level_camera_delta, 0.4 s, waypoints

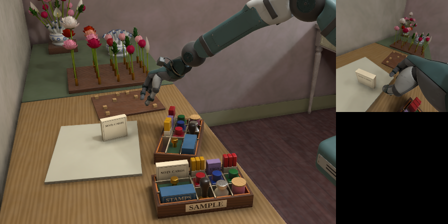R -86 495 1120, -48 85 -20, -40 -1 92, 17, tips 15 24 125, 16 70 126, 6 43 74. Base. Camera 637, -1 44 90, 100 2 0

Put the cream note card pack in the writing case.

R385524474494499512501t501500500i500500500m500500499 B500500500
